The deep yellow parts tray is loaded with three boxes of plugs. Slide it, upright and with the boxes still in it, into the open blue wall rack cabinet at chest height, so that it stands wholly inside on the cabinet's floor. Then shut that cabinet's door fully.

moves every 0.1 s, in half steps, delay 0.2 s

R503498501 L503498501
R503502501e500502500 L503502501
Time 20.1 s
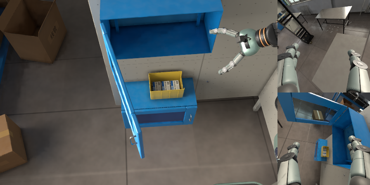C561 R561711403427565520486457589126t500425646i512574647m488574647e652718435 L547709147446559440451537579126t500575645i512426647m488426647e648711171

R503510501e498510501 L503508501e500510500
R500518500e498520501 L501518502e501518502
R501528502e502528499 L500526500e501526502
R501538502e500540500 L500536500e500538500
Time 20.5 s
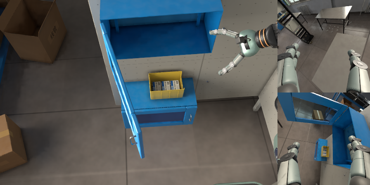C561 R561713403427565520486457589126t500425646i512574647m488574647e652720435 L547712147446559440451537579126t500575645i512426647m488426647e648714171

R503544501e488552507 L503544501e498550497
R503552501e463572520 L503552501e490568487
R501548502e475562512 L501548502e493560492
R498542501e498542501 L500540500e500542500
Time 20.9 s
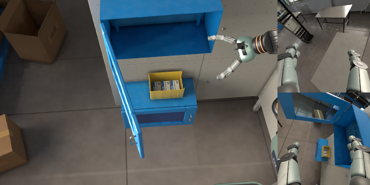C561 R561723403427565520486457589126t500425646i512574647m488574647e648732437 L547722147446559440452537579126t500575645i512426647m488426647e647725170

R504540502e505538497 L503540501e501538502
R505540501e500542500 L505540501e500542500
R504542500e497546502 L505542501e499546498
R503540501e503538498 L503538501e501538502
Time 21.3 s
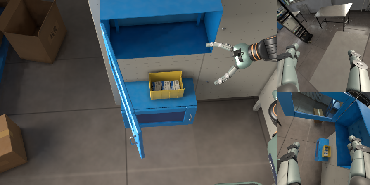C561 R561732403427566520486457589126t500425646i512574647m488574647e647742437 L547731147446559440451537579126t500575645i512426647m488426647e647734169

R501540502e502542499 L500540500e501540502
R501540502e505538497 L500538500e501538502
R501540502e498542501 L501540502e500542500
R503538501e500540500 L503538501e500540500
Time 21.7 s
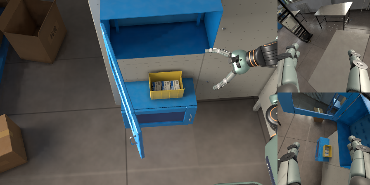C561 R561741403427566520486457589126t500425646i512574647m488574647e647751437 L547740147446559440451537579126t500575645i512426647m488426647e647743170

R503538501e503538498 L503538501e501538502
R503540501e505538497 L503538501e501538502
R503542501e500542500 L503540501e500542500
R503540501e500540500 L503538501e500540500
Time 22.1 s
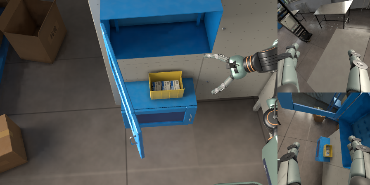C561 R561750403427566520486457589126t500425646i512574647m488574647e648759437 L547749147446559440451537579126t500575645i512426647m488426647e647752170

R500540500e503540498 L501540502e500540500
R501540502e502540499 L500540500e500540500
R503542501e495546503 L502542499e499546498
R503538501e502540499 L503538501e500540500
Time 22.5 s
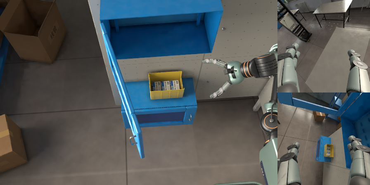C561 R561759404427566520486457589126t500425646i512574647m488574647e648768437 L547757147446559440451537579126t500575645i512426647m488426647e647761170

R502540499e503538498 L503538501e501540502
R503538501e507534496 L503536501e502534503
R503532501e523524489 L503532501e507526508
R501522502e533510481 L503524501e509512511
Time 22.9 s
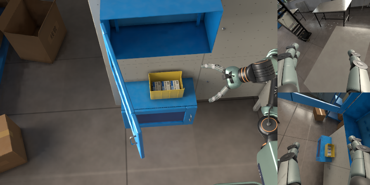C561 R561768403427565520486457589126t500425646i512574647m488574647e648777437 L547766147446559440451537579126t500575645i512426647m488426647e647769170

R503512501e519504489 L503512501e505506509
Re502504499
hold
hold
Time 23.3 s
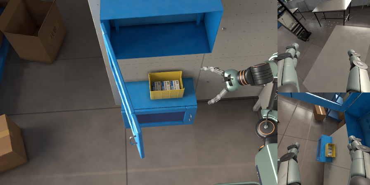C561 R561771403427565520486457589126t500425646i512574647m488574647e653778434 L547769147446559440451537579126t500575645i512426647m488426647e648771172

hold
hold
R487502501495500499500t500506500i500494500m500494500
R467508503487502498500t500512500i500488500m500488500
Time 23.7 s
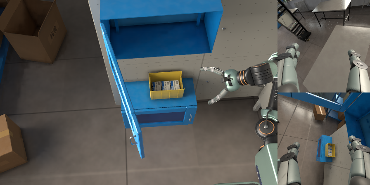C561 R561771403427566520486457589126t500425646i512574647m488574647e652778435 L547769147446559440451537579126t500575645i512426647m488426647e648771171

R443518506479504496500i500489500m500489500
R425526507474504495500t500510499i500490499m500490499
R412534508468504493500t500507500i500489500m500489500
R410540509466506494500t500506500i500489500m500489500
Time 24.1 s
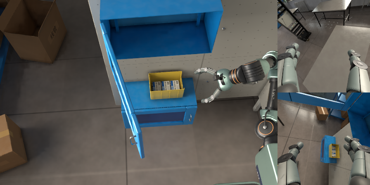C561 R550775404430570512487471595106t500437646i512561647m488561647e645777436 L547769147446559440451537579126t500575645i512426647m488426647e648771171

R411546511465508495500t500505500i500488500m500488500
R413550514465510495500t500506500i500489500m500489500
R414558516465510495500t500507500i500489500m500489500
R420564517466510497500t500508500i500488500m500488500
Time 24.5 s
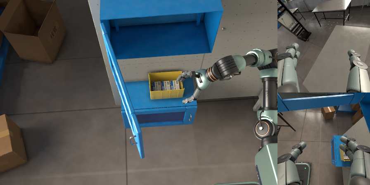C561 R530785406433575497492497600085t500445646i512547647m488547647e634777438 L547770147446559440451537579126t500575645i512426647m488426647e648771171

R423572520464512498500t500509500i500488500m500488500
R430574523467512499500t500509500i500495500m500495500
R437580523468514498500t500509500i500495500m500495500
R442586525467516496500t500509500 L504498500
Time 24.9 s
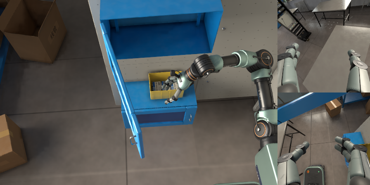C561 R513800410435574483500522597063t500455646i512535647m488535647e624784440 L547770147446559440451537579126t500575645i512426647m488426647e648771171

R450590525467516496500t500500499i500499500m500499500
R456592528468516498500t500506499i500493499m500493499
R463596528468518498500t500504500i500499500m500499500e480552505
R472598531470520497500e489534504
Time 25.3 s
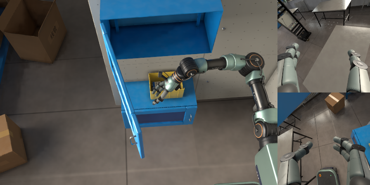C561 R501822416434569472513548587052t500462645i512531647m488531647e618794442 L547770147446559440451537579126t500575645i512426647m488426647e648771171

R480600533472520496500i500499500m500499500e492550502 Le500498500
R487598533473520497500t500502500i500501500m500501500e496562500
R492602535471524498500t500502500e498532501
R499600538473524497500e504530500 Le500500500
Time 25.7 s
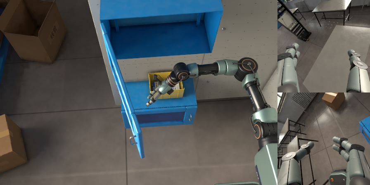C561 R496841422432565467525563573049t500465646i512531647m488531647e616805442 L547769147446559440451537579126t500575645i512426647m488426647e648771171

R506594538476526498500
R512592540476526498500
R517588541477528500500
R520586537477528500500
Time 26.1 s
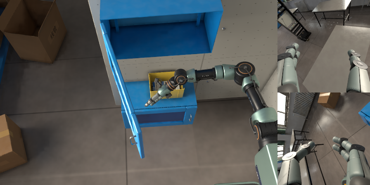C561 R497865432425559468539577551048t500467646i512532647m488532647e617812442 L547769147446559440451537579126t500575645i512426647m488426647e648771171

R524580537478528502500
R526576536478530502500
R526568536480532502500
R526564533480532502500
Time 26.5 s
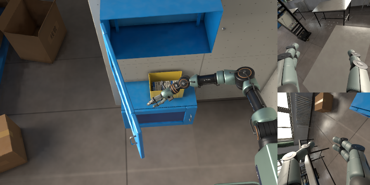C561 R501880439420554475546583531048t500467646i512532647m488532647e621822440 L547769147446559440451537579126t500575645i512426647m488426647e648771171

R525558531483532503500
R526550529485532502500
R526544529485534502500
R525538527486534504500
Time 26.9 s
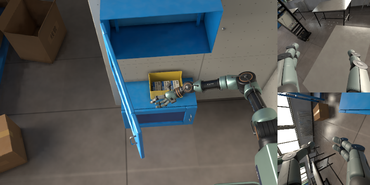C561 R506893446414550488549587508048t500467646i512532647m488532647e626830438 L547769147446559440451537579126t500575645i512426647m488426647e648771171

R522534526486534504500
R522530526488534503500
R521524525489534504500
R519518524489534504500
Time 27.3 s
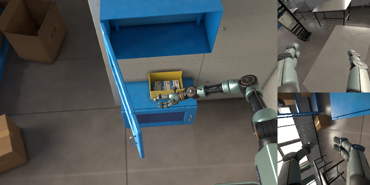C561 R510901452412547504546588487048t500467646i512532647m488532647e630835436 L547769147447559440451537579126t500575645i512426647m488426647e648771171

R517516525488536503500
R514514524489536502500
R513510522491534501500
R511506523491534501500
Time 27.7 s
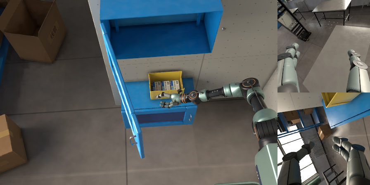C561 R514905458414546523538587468048t500467646i512532647m488532647e632839434 L547769147447559440451537579126t500575645i512426647m488426647e648771171

R510506522489536502500
R509504523489536502500
R510502524491536501500
R508502525491536501500
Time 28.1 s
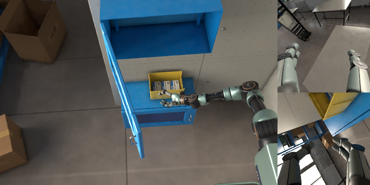C561 R516907463422548541528584453048t500467646i512532647m488532647e632843432 L547769147447559440451537579126t500575645i512426647m488426647e648771171

R510502524492536498500
R509502527492536498500
R512502528491536496500
R513504530491536496500
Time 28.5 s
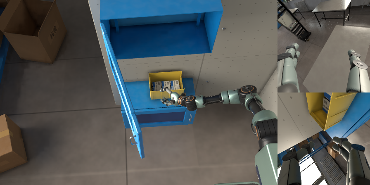C561 R518908469436552556514580442048t500467646i512532647m488532647e629849429 L547770147447559440451537579126t500575645i512426647m488426647e648771171

R514504529491534496500
R517506529491536496500
R517506529491536493500
R518506527491534493500
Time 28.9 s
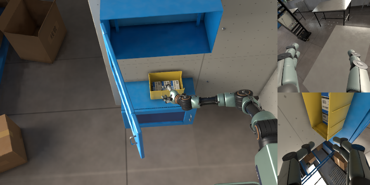C561 R521910476454558567500576435048t500467646i512532647m488532647e624853425 L547770147447559440451537579126t500575645i512426647m488426647e648771171

R519504524492532495500
R518502519492528495500
R515500514494522494500
R510500508495514496500
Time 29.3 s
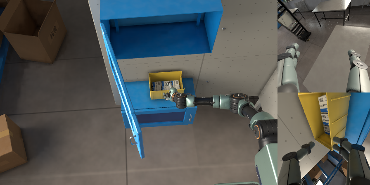C561 R525911481473564572488572431048t500467646i512532647m488532647e617856423 L547770147447559440451537579126t500575645i512426647m488426647e648771171

R506500503497508499500
hold
hold
hold
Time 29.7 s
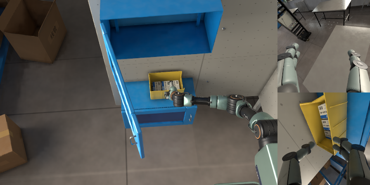C561 R527911482479566572484570431048t500467646i512532647m488532647e615856422 L547769147446559440451537579126t500575645i512426647m488426647e648771171

R500498500
R500500500t500504500i500496500m500496500
R500512500t500505500i500495500m500495500
R499526503497498499500t500505500i500495500m500495500
R499540505487496498500t500501500i500499500m500499500
R499552510478494499500t500507498i500495499m500495499
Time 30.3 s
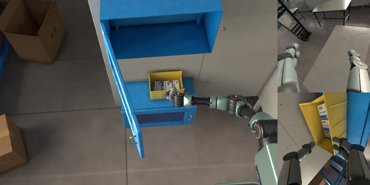C561 R527914482479566572484570431041t500470646i512528647m488528647e614857420 L547769147446559440451537579126t500575645i512426647m488426647e648771171

R500560512479494501500t500504500i500497500m500497500
R500564512482496501500t500505500i500495500m500495500
R502560511486496499500t500503501i500496501m500496501
R501552509490496499500t500504500i500495500m500495500
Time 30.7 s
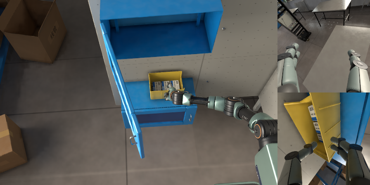C561 R526925484477575562488561421032t500475645i512525646m488525646e609858418 L547769147446559440451537579126t500575645i512426647m488426647e648771171

R501538506493498500500t500504500i500495500m500495500
R502524503t500510497i500492498m500492498
R503510501t500502500i500498500m500498500
Rt500507498i500494498m500494498
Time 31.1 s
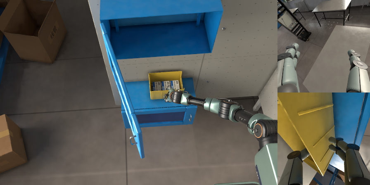C561 R526936486476580556489555417023t500480645i512519647m488519647e602859415 L547770147446559440451537579126t500575645i512426647m488426647e648771171

Rt500497502i500502501m500502501
Rt500501501i500497501m500497501
Rt500497501i500497501m500497501
hold
Ri500494500m500494500
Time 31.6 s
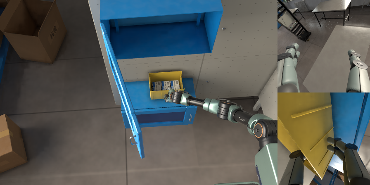C561 R526937486476580556489555417015t500483645i512516647m488516647e602859415 L547769147446559440451537579126t500575645i512426647m488426647e648771171

Ri500495500m500495500
Ri500495500m500495500
Ri500497500m500499500
R501498502t500506498i500496498m500495498
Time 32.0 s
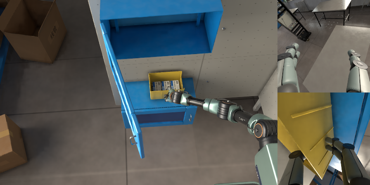C561 R526937486476580556489555417011t500482645i512510647m488510647e602859415 L547770147447559440451537579126t500575645i512426647m488426647e648771171

Ri500496498m500496498
Ri500495498m500495498
Rt500504499i500495498m500495498
Rt500504499i500494498m500494498
Rt500505498i500494497m500493497
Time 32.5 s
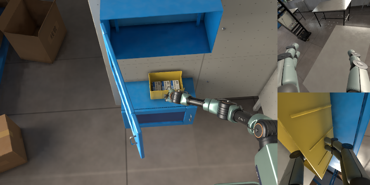C561 R526937486476580555489555417006t500485644i512508647m488509647e602859415 L547769147447559440451537579126t500575645i512426647m488426647e648771171

R500498500500500500500t500506498i500493497
Ri500492497m500492497
Rt500507498i500492497
Rt500508497i500491496m500491496
R503496501t500509497
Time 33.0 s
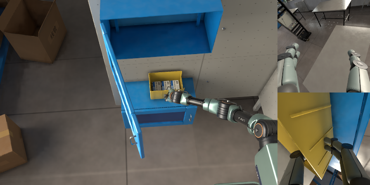C561 R526937486476580555490554417005t500486644i512508646m488508646e601859415 L547769147446559440451537579126t500575645i512426647m488426647e648771171

R503492501t500510497i500490496m500490496
R502482499
R502466496t500511496i500489495m500489495
R501450490t500511495i500487494m500488494
R501442478t500513494i500485493
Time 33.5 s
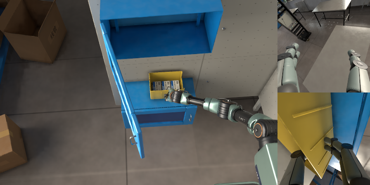C561 R526935486477581554490553416005t500486645i512509647m488508646e604858416 L547769148447559440451537579126t500575645i512426647m488426647e648771171

R503442461
R504456456t500514493i500483492m500492497
R504474463t500515492
R504488475
